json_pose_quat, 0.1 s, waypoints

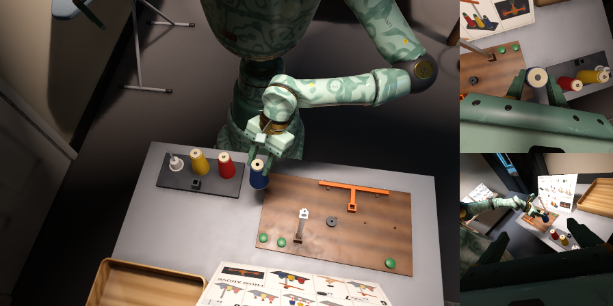R 401 -72 516, 7 91 -40, 96 -18 -23, 110. L 411 316 203, 49 3 -87, 1 -100 -3, 39. Base. Camera 719 589 1020, -31 -38 -87, -64 76 -10
{"right": {"position": [0.401, -0.072, 0.516], "rotation": [0.419, -0.682, -0.486, -0.352], "gripper": 0.110}, "left": {"position": [0.411, 0.316, 0.203], "rotation": [0.014, -0.967, -0.003, -0.255], "gripper": 0.039}, "base": [0.000, 0.000, 0.000]}

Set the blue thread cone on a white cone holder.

{"right": {"position": [0.400, -0.072, 0.516], "rotation": [0.419, -0.682, -0.485, -0.353]}, "left": {"position": [0.451, 0.267, 0.245], "rotation": [0.006, -0.967, 0.009, -0.256], "gripper": 0.029}}
